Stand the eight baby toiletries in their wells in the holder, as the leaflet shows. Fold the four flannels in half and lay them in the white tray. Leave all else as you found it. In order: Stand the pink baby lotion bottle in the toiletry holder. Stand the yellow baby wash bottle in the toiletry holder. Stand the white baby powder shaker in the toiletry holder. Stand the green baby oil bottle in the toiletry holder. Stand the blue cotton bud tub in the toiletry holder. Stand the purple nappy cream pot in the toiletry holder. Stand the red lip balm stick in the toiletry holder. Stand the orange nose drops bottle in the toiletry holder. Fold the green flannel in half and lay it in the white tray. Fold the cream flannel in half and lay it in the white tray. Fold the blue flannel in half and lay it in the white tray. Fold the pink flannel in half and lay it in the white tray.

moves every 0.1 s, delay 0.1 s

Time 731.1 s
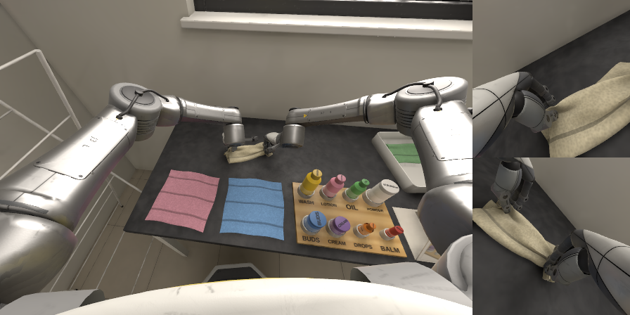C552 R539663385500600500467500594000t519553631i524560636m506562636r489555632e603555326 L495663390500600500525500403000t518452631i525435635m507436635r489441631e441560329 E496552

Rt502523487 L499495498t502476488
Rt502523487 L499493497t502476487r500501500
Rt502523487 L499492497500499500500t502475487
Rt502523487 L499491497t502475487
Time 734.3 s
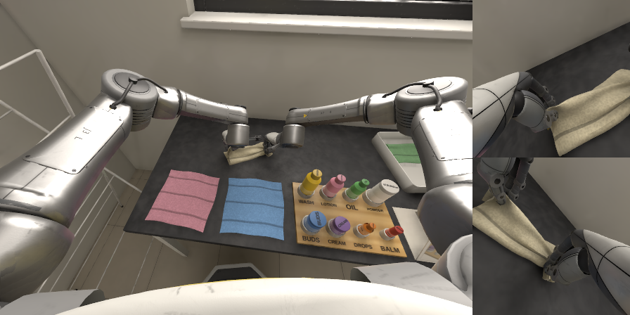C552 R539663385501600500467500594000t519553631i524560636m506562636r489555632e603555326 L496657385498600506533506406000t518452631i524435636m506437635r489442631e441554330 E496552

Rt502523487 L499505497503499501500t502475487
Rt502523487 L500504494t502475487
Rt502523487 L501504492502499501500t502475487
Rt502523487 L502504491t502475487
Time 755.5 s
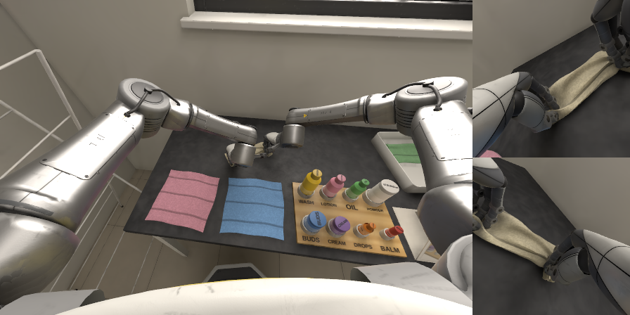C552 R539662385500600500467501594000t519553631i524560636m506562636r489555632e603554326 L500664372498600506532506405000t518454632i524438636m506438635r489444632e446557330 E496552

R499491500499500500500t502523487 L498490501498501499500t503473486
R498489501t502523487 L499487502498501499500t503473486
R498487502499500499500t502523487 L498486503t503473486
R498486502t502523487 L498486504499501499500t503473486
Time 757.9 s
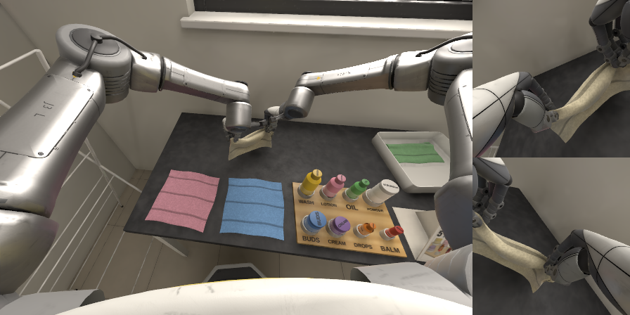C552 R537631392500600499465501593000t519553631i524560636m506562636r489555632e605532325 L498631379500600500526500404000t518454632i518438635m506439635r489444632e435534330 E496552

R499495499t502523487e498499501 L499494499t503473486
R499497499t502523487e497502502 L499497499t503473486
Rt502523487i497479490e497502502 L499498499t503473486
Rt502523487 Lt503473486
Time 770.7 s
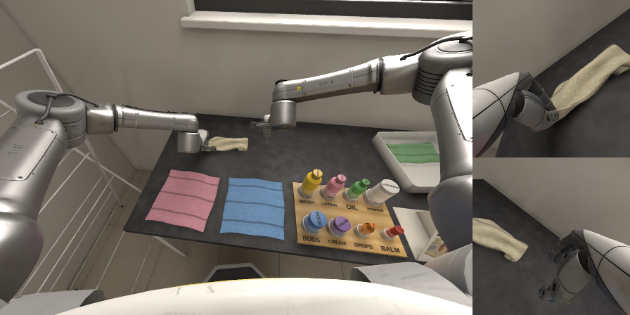C552 R530633380498600500505500600059t512513634i525588636m506588635r488589631e599536329 L462660388500599515495515401000t518454632i517438636m505439635r489445632e401559321 E496552

R496502499500499498500 L498503492t503472485e501501500
R498501499 L499502495499500500500t503472485
L499500498499500500500t503472485
Lt503472485
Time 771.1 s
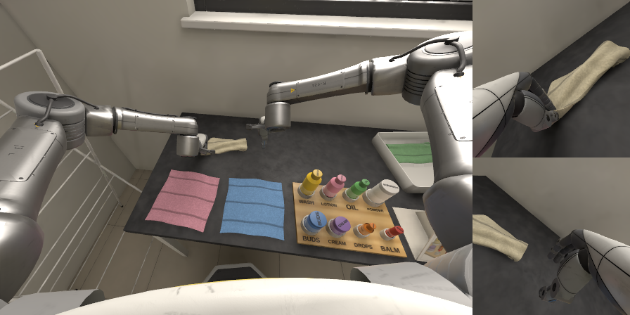C552 R528635380500600500504500600059t512513634i525588636m506588635r488589631e597537330 L462662386500599512496512401000t518454632i517438636m505439635r489445632e401559321 E496552

Lt503472485
Lt503472485
Lt503472485
Lt503472485
L501499499t503472485
Lt503472485
R501499499 Lt503472485
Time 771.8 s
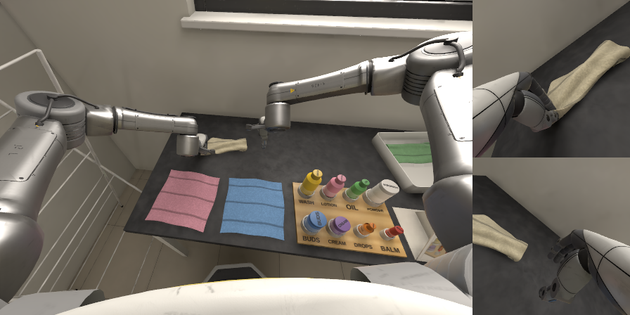C552 R528635380500600500504500600059t512513634i525588636m506588635r488589631e597537330 L462662386500599512496512401000t518454632i517438636m505439635r489445632e401559321 E496552

Lt503472485
Lt503472485
R499499499 L500499498t503473486m501510495
R498500501 Lt501485493i505512495m501502498r500492501
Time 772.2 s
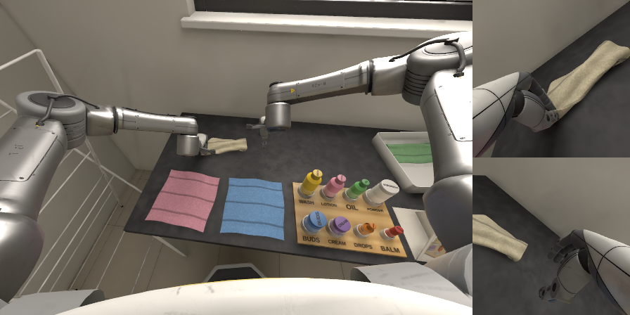C552 R529635380500600500504500600059t512513634i525588636m506588635r488589631e597537330 L462662386500599512496512401000t518454632i517438636m505439635r489445632e401559321 E496552

R496501503t500501500i500499500m500499500 L500498498t497511500i506495499m501488500r500481501
R494503505 L500498498t495530502i505479500m501476500r500471500
R492503508r500499500 L500498498t494533502i503475500m500478500r500479499
R491504510i500499500m500499500 L499498497t496523501i502481500r500490499
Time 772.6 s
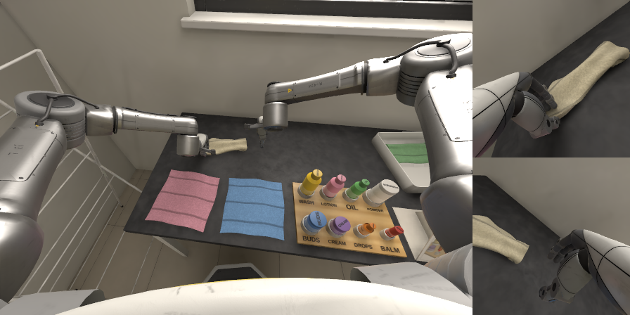C552 R526636383500600500504500600057t513514634i525588636m506588635r488589631e594538331 L462662385500599512496512401043t514478634i524420636m507418635r489418632e401559321 E496552

R490505511t500501500i500499500m500499500r500498500 Lt499507500r500494499
R489505512t500505500i500498500 L500498498i500499500m500499500
R489505512t500501500i500499500m500499500 L500497498
R489505511501499500500t500503500i500498500m500499500r500499500
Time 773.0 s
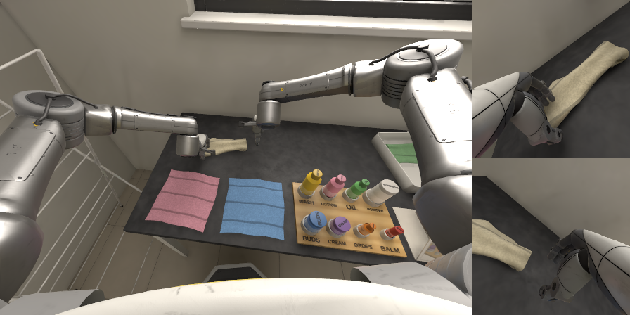C552 R522639389500600500504500600053t513517634i525586636m506587635r488587631e589541333 L462661385500599512496512401056t513485634i525413636m506413635r489413631e401558321 E496552

R489505511t500507500i500495500m500497500r500498500 L499498498
R489505512t500501500i500499500m500499500 L500497498
R490505512t500504500i500497500m500498500r500498500 L500496498
R490505512t500497500i500501500 L500494498
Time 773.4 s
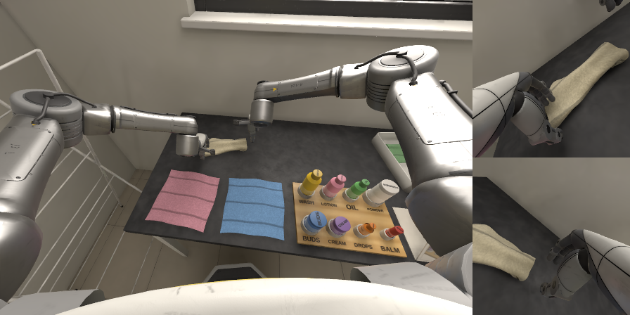C552 R517641395500600500503500600048t514520634i525583636m506585635r488585631e583545335 L462660385500599512496512401056t513485634i525413636m506413635r489412631e400558321 E496552

R490505512t500499500i500499500m500498500r500498500 L500493499
R489506510r500499500 L501493500500499500500
R490507510 L501495501499498500500
R491509509 L501496502498497500500
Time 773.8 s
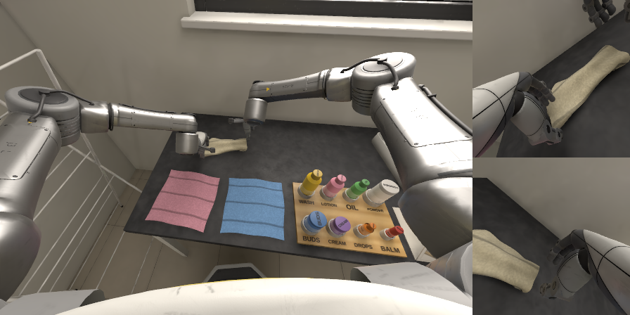C552 R512645401500600500503500600047t513519634i525582636m506583635r488584631e577548336 L462658385500599511498511401056t513485634i525413636m506413635r489412631e400556321 E496552

R491511508 L501497503498497500500
R492512507 L501498503499497500500
R492512506 L501499503499497500500
R494511504 L501498502498497500500
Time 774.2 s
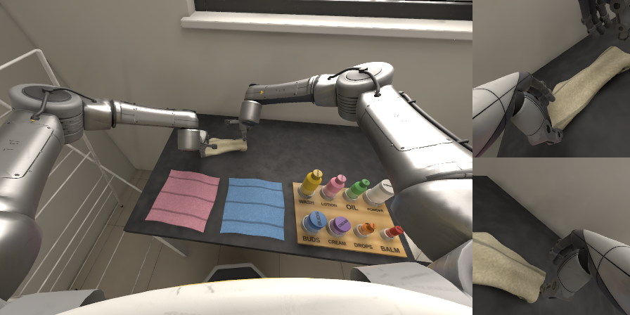C552 R509650404500600500503500600047t513519634i525582636m506583635r488584631e571554337 L462657387500600509502509400056t513485634i525413636m506413635r489412631e402556322 E496552

R495509503 L501498501
R496505502 L501499500499499500500
R498503501 L500499500500499500500
R500501499500499500500
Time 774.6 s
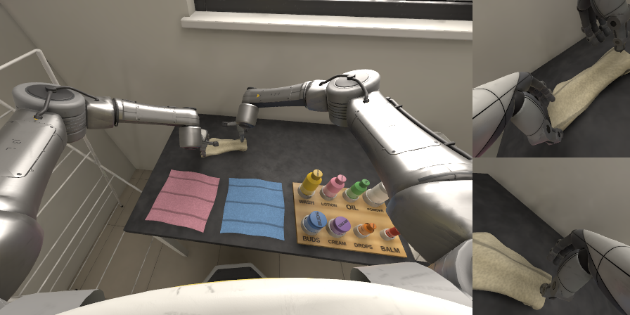C552 R507654405500600500503500600047t513519634i525582636m506583635r488584631e568557337 L462657387500600507504507400056t513485634i525413636m506413635r489412631e403555322 E496552

hold
L501499498
R500499499
hold
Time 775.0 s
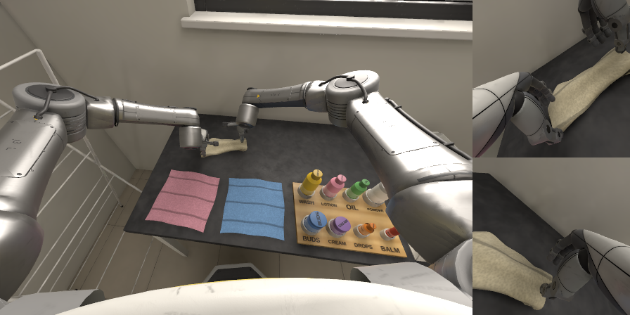C552 R507654405500600500502500600047t513519634i525582636m506583635r488584631e568557337 L463657387500600508504508400056t513485634i525413636m506413635r489412631e403555322 E496552

hold
R500500499 L500500499i500501500r500501500
R500502499 L500502499t500499500m500501500
R500504498 L500504499500499500500
R500506498 L500505499t500499500i500501500m500502500r500501500
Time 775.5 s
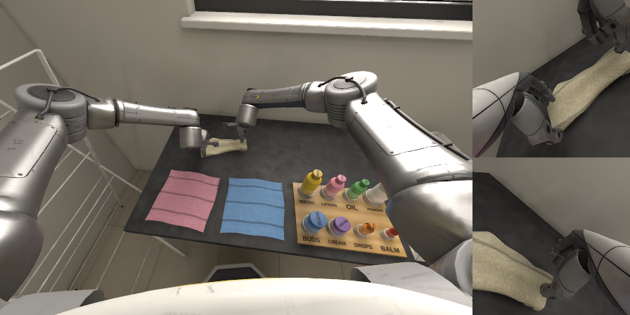C552 R507655405500600500502500600047t513519634i525582636m506583635r488584631e568558337 L463658387500600507505507400055t513485634i525414636m506414635r489413631e404556322 E496552

R501508498 L500505499t500496500i500503500m500501500r500501500
R501509498 L500506499t500499500i500502500m500501500r500501500
R500508499 L500506499500499500500t500497500i500502500m500501500r500501500
R500508499 L500506499t500500499r500502500
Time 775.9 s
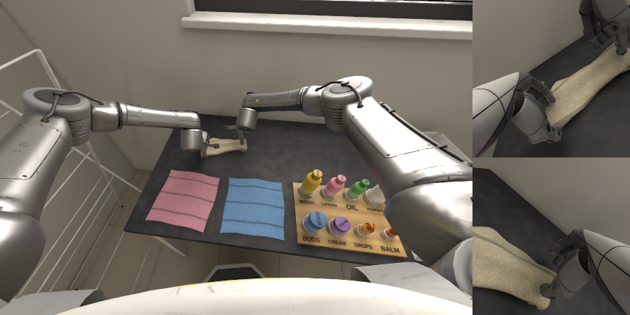C552 R507659405500600500502500600047t513519634i525582636m506583635r488584631e566561336 L462662387500600507506507400050t513482634i525416636m506415635r489414631e405558322 E496552

R500507499 L501506498t500500499m500501500
R500506499 L501505498t500501500r500501500
R501504499 L500503499
R501502498 L500501499
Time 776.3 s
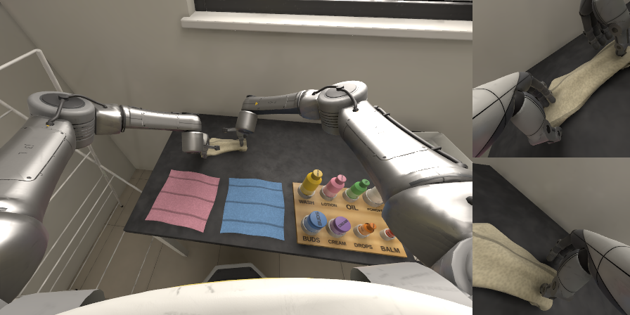C552 R507662405500600500502500600047t513519634i525582636m506583635r488584631e565563336 L463664387500600507506507400050t513483634i525416636m506416635r489416631e405560322 E496552

hold
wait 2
R500500498t500501500i500499500m500499500r500499500
R500501498t500502500i500498500r500498500
R500501498t500501500i500499500m501500500r500495500 Li500500499
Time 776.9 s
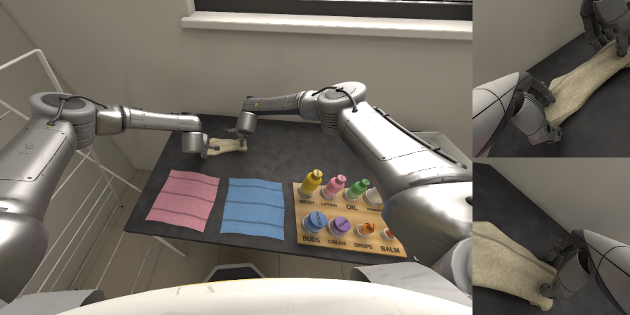C552 R507663405500600500502500600045t514520634i525581636m506582635r488583631e565563336 L463664387500600507506507400050t513483634i525416636m506416635r489416631e405560322 E496552

R501501498t500508499i500495499m500498500r500494500
Rt500501500i500498500m500499500r500499500
Rt500503500i500496500m500496500r500498500 Lm501501500
R500499498t500501500m500495500r500498500 Li500500501
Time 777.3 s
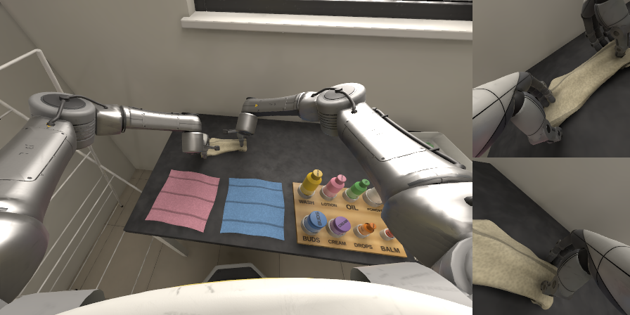C552 R507663405500600500502500600039t514523634i525578635m507580635r488579631e565564336 L463664387500600507506507400050t513483634i525416635m506416635r489416631e405560322 E496552

Rt500501500i500499500m500499500r500497500
Rt501514497i500492498m500497499r500495500
Rt502525493i499486496m500494498
Rt503529491i499484496m500492498 Lm499500500
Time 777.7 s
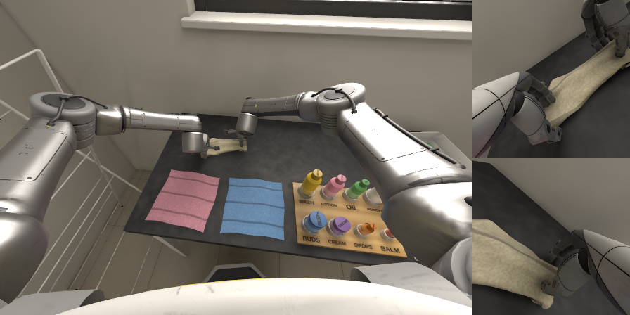C552 R507663405500600500502500600026t516532633i525572634m507576635r489574631e565564336 L463664387500600507506507400050t513483634i525416636m507416635r489416631e406560322 E496552

R500499498t501521492i499488497m500492498r500497500
Rt500516494i499488497m500493499r500496500
R501498497t500515494r500495500
Rt501517493i498486496m499493499r500496500 Li500500499
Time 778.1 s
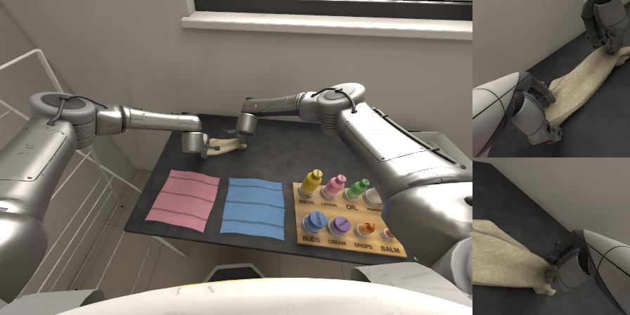C552 R507663405500600500502500600008t518544630i524566634m507569634r489569632e565563336 L463664387500600507506507400050t513483634i525416636m506416635r489416631e406560322 E496552

R501499498t501520492i498485495m499492498r500496500
R500499498t501519492 L500500499
Rt502522490i499483494m500492497r500497500
R500499498t502523490i498482494m500491497 Li500500501
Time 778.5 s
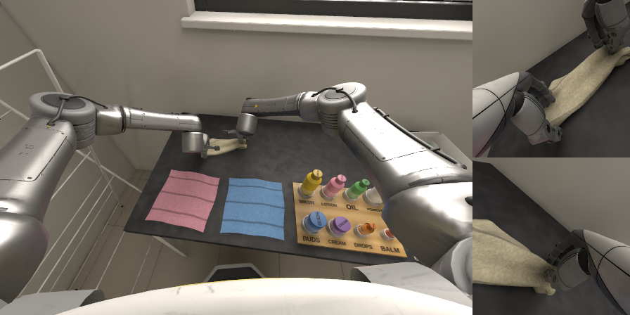C552 R507663404500600500502500600007t518544631i524566634m506568634r489565632e565563336 L463664387500600507506507400050t513483634i525416635m506416635r489416631e406561322 E496552

Rt502523490r500498500
Rt502523489i498481493m500491497r500498500
Rt502524489i498480493m500490497r500497500
Rt502524488
Rt502525488i498480492
Rt502526488i499479492m500489496r500498499
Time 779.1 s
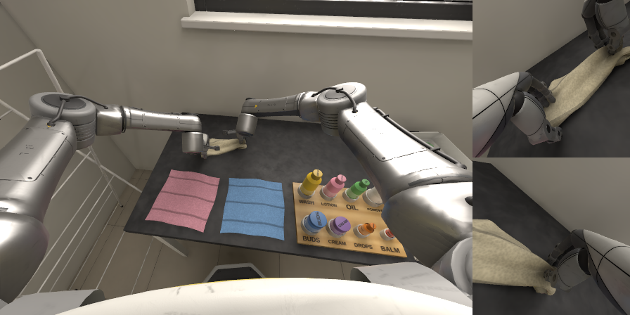C552 R507663404500600500502500600006t518544631i524566635m507567635r489562632e565563336 L463664387500600507506507400050t513483634i525416636m506416635r489416631e406561322 E496552

Rt502526488
Rt503526488
Rt503527487m499489495r500498500
Rt503527487i495479492
Rt503527487m499488495
Rt503527487 Li500500499m501499500
R501499498t503528487r500499500
Rt503528486i496478491
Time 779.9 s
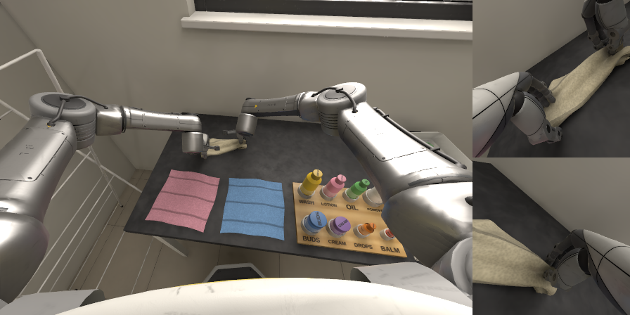C552 R507663404500600500502500600004t518544632i526564636m507566636r489559632e566563336 L463664387500600507506507400050t513483634i525416635m507416635r489416631e406561322 E496552

Rt503528486m499488495r500498500
Rt503528486 L500501498501500500500
Rt503529486 L500502498502500500500m499500500
Rt503529486 L500502498503500501500i500500501
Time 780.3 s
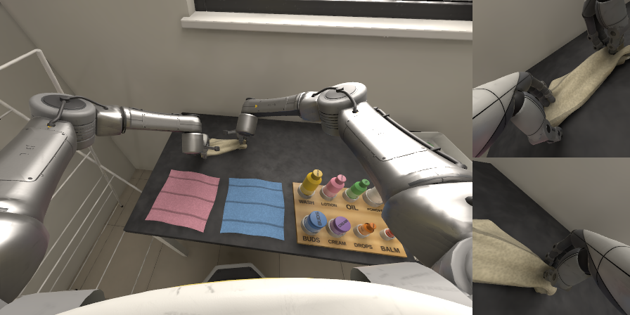C552 R507663404500600500502500600004t518544632i529563636m507566636r489558632e566563336 L462665387500600509506509401051t513483634i525416635m507416635r489416631e405561322 E496552

Rt503529486m499487494 L500502499503499501500
R500499499500500501500t503530485
Rt503530485i493479491 L500501499
Rt503530485 L500501499500500500500
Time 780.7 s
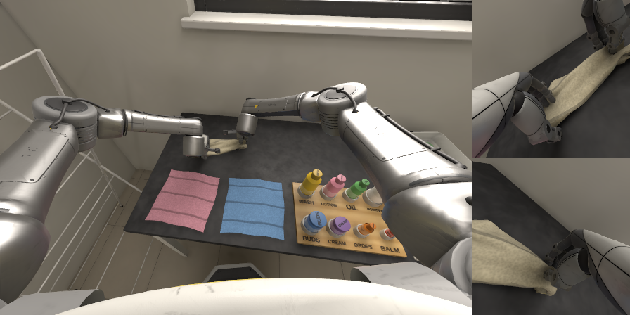C552 R507663404499600500503500600004t518544632i529563636m507566636r489558632e566563336 L463665388499599512507512401050t513483634i525417636m506416635r489416631e406562322 E496552

Rt503529485
Rt503529486 L500501498
Rt503530486 Li500499500
Rt503530486 L500501499
Rt503530485r500499500 L500502499t500498500i500502500m500501500r500502500
Rt503530485r500498500 Lt500497500m500500501r500504500
Rt503530485 Lt501491499i500505499m500502500r500506500
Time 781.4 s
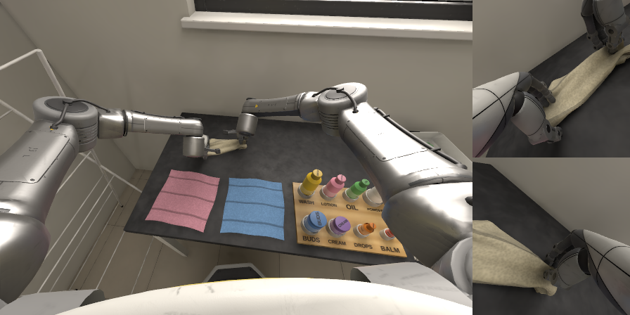C552 R507663404499600500503500600004t518544633i528564636m507566636r489558632e566563336 L463665388499599512507512401049t513482634i525417636m506416635r489418631e406563322 E496552

Rt503530485 Lt501484497i499509498m500505499
Rt503530485r500499499 Lt501484497i499510498m500505499r500504500
Rt503530485 Lt501481495i499513498m500508499r500503500
Rt503530485 Lt500490498i500509499r500503500
